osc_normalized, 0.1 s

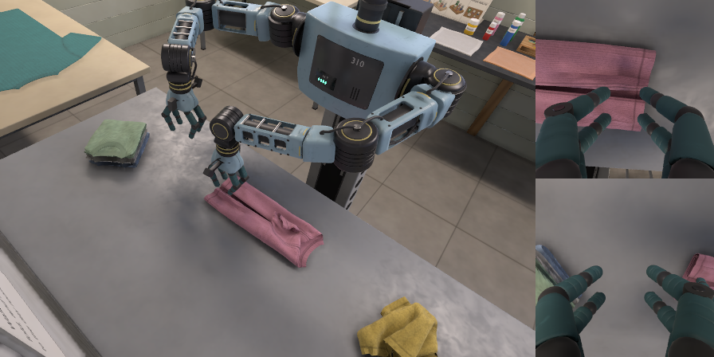R 414 -315 136, 1 0 -100, -25 97 0, 49, tips 18 -33 131, 19 33 131, -19 33 131, -19 -33 131. L 433 -121 53, 0 0 -100, 11 -99 0, 33, tips 18 25 131, 19 -24 131, -19 -25 131, -19 24 131. Base. Camera 888 328 787, -56 -38 -74, -64 77 9

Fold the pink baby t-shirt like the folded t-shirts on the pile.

[-0.002, -0.006, 0.001, 0.002, 0.005, -0.023, 0.11, 0.000, 0.000, 0.000, 0.000, 0.000, 0.000, 0.000, 0.000, 0.000, 0.000, 0.000, 0.000, 0.002, -0.015, -0.009, -0.002, -0.006, -0.013, 0.41, 0.000, 0.000, 0.000, 0.000, 0.000, 0.000, 0.000, 0.000, 0.000, 0.000, 0.000, 0.000, 0.000, 0.000, 0.000]
